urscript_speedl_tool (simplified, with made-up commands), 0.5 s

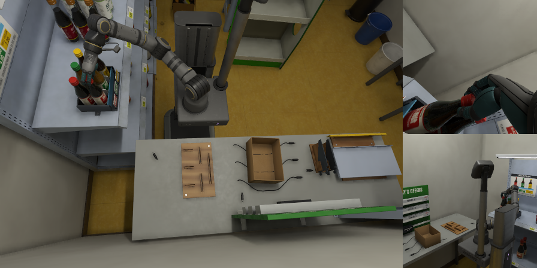R -378 779 505, -32 91 -27, -12 -32 -94, 23, tips 14 20 106, 18 55 106, 3 56 107. Base. Camera 1098, 9 93 35, 100 -9 0

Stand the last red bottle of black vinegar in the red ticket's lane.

speedl(in_tool([0.000, -0.003, 0.005, 0.00, 0.00, 0.00]), a=5)
rq_move(230)
set_thumb([0.000, 0.000, 0.000])
set_index([0.000, 0.000, 0.000])
set_middle([0.000, 0.000, 0.000])
set_base([0.000, 0.000, 0.000])
